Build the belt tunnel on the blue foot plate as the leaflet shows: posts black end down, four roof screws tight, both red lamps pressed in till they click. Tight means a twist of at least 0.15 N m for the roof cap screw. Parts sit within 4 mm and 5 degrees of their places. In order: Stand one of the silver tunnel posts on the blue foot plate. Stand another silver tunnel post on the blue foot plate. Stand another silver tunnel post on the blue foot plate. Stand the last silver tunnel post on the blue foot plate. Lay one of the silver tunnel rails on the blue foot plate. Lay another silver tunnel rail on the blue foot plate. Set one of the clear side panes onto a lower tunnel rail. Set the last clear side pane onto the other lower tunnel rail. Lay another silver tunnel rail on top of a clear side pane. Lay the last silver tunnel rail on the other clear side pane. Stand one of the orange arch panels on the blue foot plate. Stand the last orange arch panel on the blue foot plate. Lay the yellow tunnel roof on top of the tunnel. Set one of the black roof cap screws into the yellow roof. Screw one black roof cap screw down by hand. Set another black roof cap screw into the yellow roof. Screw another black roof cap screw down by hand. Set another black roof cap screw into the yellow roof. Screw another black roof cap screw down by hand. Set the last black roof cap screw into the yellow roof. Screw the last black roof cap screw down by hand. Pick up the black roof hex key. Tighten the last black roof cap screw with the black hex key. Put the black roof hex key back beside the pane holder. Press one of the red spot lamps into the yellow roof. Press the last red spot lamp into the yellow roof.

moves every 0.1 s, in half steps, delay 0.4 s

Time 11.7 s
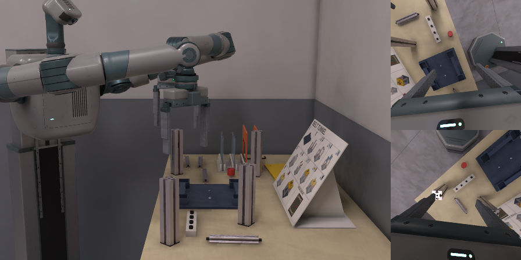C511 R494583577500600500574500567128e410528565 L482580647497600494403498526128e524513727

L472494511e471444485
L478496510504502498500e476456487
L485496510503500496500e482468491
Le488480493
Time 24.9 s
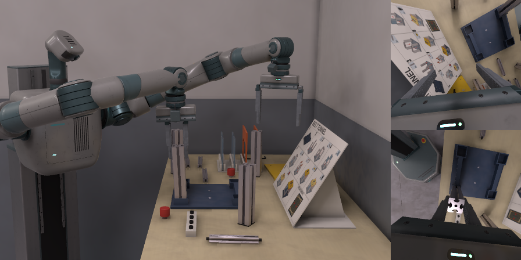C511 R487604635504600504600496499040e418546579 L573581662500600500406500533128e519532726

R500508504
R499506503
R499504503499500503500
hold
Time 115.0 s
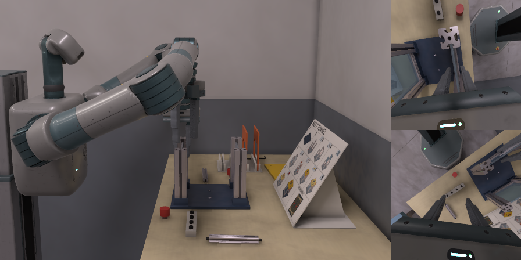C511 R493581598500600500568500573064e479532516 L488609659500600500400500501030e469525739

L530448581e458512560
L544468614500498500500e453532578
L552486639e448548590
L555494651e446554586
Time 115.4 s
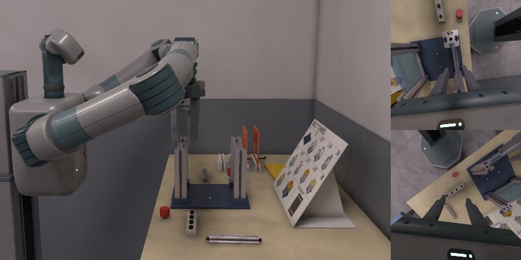C511 R493581597500600500568500573064e479532516 L489597660500600500400500501042e463520742

L557500655502498499500e449556578
L557504655502496499500e453554567
L554522649e460556559
L550546636e468556549
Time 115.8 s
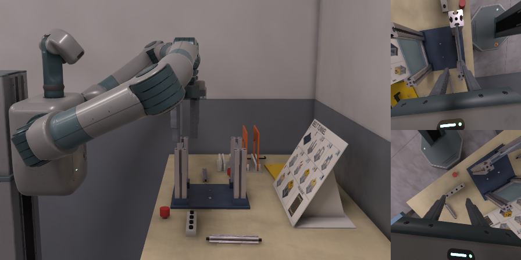C511 R493581598500600500568500573064e479532516 L496592679500600499400500500042e454526756

L538582606
L527616574502498499500
L515644540
L506654517e511562514
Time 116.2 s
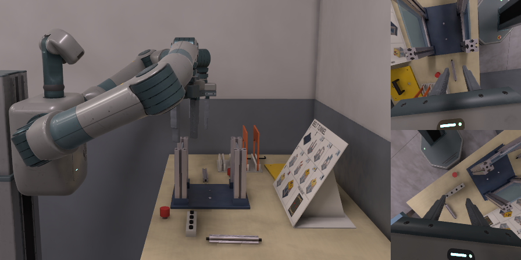C511 R493581598500600500568500573064e479532516 L505592701500600499400500499042e448533764

L500648504e513554509
L497632499e515546504
L497600499
L497568499
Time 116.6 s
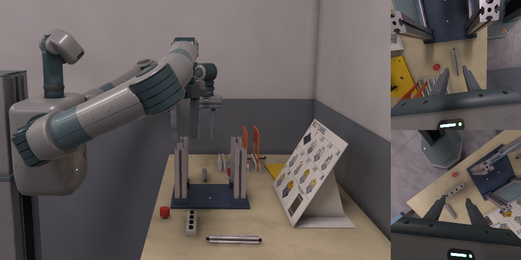C511 R493581598500600500568500573064e479532516 L510613716499600499400499498042e446547771

L499536498
hold
hold
hold
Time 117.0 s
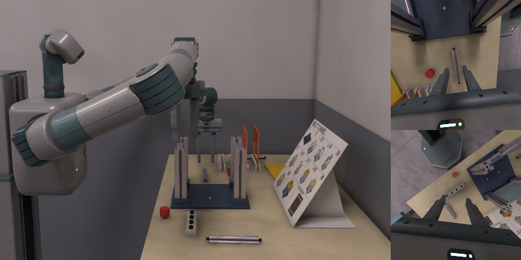C511 R493581598500600500568500573064e479532516 L510632716499600500400499498042e447552772

hold
hold
hold
L498496496
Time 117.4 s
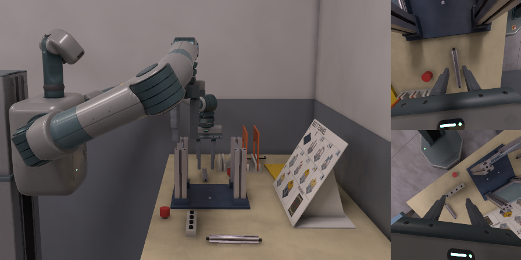C511 R493581598500600500568500573064e479532516 L510637716500600500400500498042e448554772

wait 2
L496504497502500499500
L496514497
L495532498
L495544498
L496544500
L497534499
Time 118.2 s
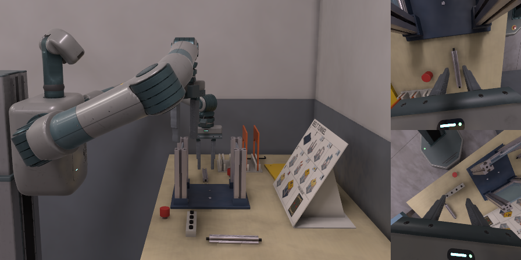C511 R493581598500600500568500573064e479532516 L510637716500600500400500498042e448555772

hold
L497506499
hold
L497500499500500500460
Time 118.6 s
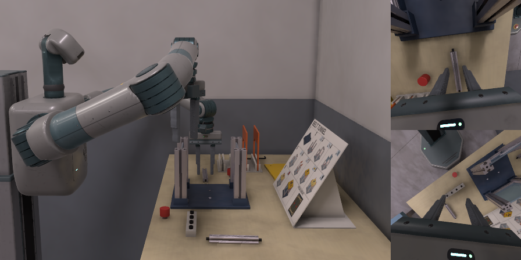C511 R493581598500600500568500573064e479532516 L510643716500600500400500498042e449557772

L499498498500500500460
L499498498500500500460
hold
hold
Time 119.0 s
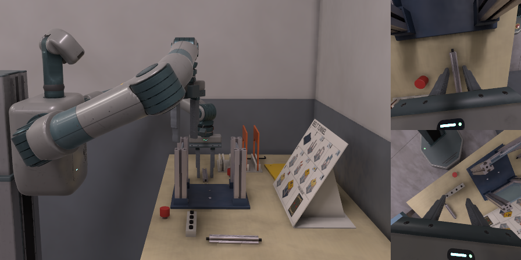C511 R493581598500600500568500573064e479532516 L510646716500600500400500498042e449558772

hold
L497484499
L497466499
L498432496e497470495
L497402495e493458495
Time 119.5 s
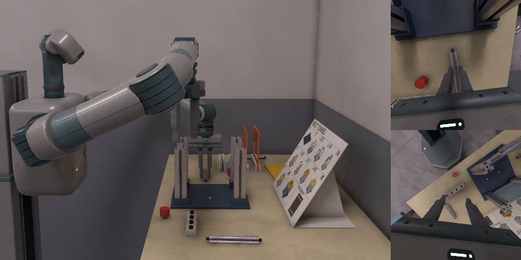C511 R493581598500600500568500573064e479532516 L510646716500600500400500498019e449558772

L497370488e490446494
L490352480501500497500e492440488
L485342465e495436485
L479344448500500496500e499432479
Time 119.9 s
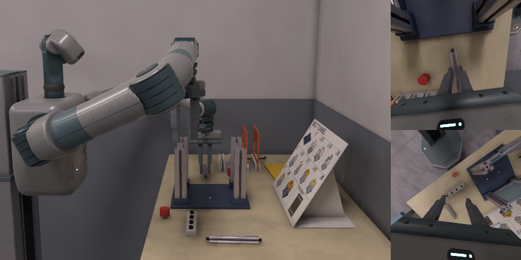C511 R493581598500600500568500573064e479532516 L510638716500600500400500498019e448555772

L473354426498502492500e504430471
L466368406499502489500e509426464
L458390385498502487500e517426456
L453412370498502486500e524428448
